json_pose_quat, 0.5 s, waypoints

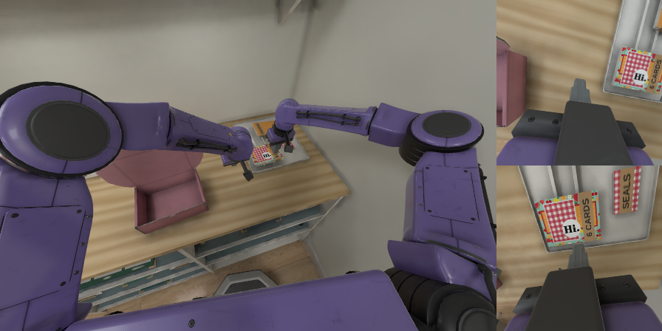R 599 -193 924, 16 4 -99, 20 -98 -1, 0. L 552 -12 927, 43 9 -90, 20 -98 -1, 0. Base. Head -8 52. Camera 125 -13 1448, 61 -8 -79, -14 -99 0
{"right": {"position": [0.599, -0.193, 0.924], "rotation": [0.012, -0.992, -0.098, -0.084], "gripper": 0.000}, "left": {"position": [0.552, -0.012, 0.927], "rotation": [0.025, -0.970, -0.096, -0.222], "gripper": 0.000}, "base": [0.000, 0.000, 0.000], "head": [-0.138, 0.909]}

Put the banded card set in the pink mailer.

{"right": {"position": [0.662, -0.262, 0.910], "rotation": [0.006, -0.992, -0.094, -0.087]}, "left": {"position": [0.594, -0.085, 0.913], "rotation": [0.022, -0.970, -0.088, -0.226]}}
